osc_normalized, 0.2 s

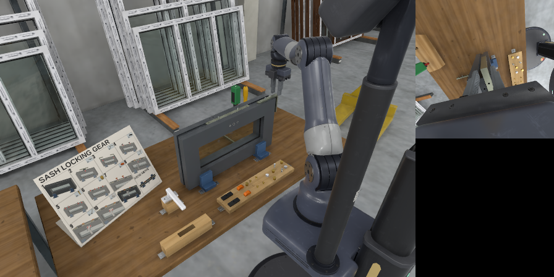R 528 -305 1052, -1 1 -100, -100 1 1, 28. Base. Camera -236 648 1629, 67 -47 -57, -61 -79 -6

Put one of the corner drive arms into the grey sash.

[0.005, -0.003, -0.059, 0.000, 0.000, 0.000, 0.50, 0.000, 0.000, 0.000]
